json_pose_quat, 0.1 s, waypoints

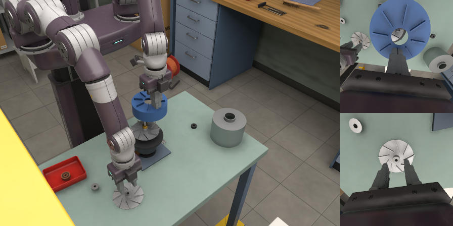R 515 -157 61, -1 0 -100, 0 100 0, 38. L 422 39 250, 0 1 -100, -1 100 1, 1. Base. Camera 1041 -425 886, -57 49 -66, 64 77 2
{"right": {"position": [0.515, -0.157, 0.061], "rotation": [0.003, 0.001, -1.000, 0.000], "gripper": 0.038}, "left": {"position": [0.422, 0.039, 0.250], "rotation": [0.001, 0.003, -1.000, -0.004], "gripper": 0.001}, "base": [0.000, 0.000, 0.000]}

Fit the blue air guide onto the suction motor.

{"right": {"position": [0.515, -0.157, 0.054], "rotation": [0.002, 0.002, -1.000, -0.001]}, "left": {"position": [0.430, 0.008, 0.248], "rotation": [0.002, 0.003, -1.000, -0.001], "gripper": 0.000}}
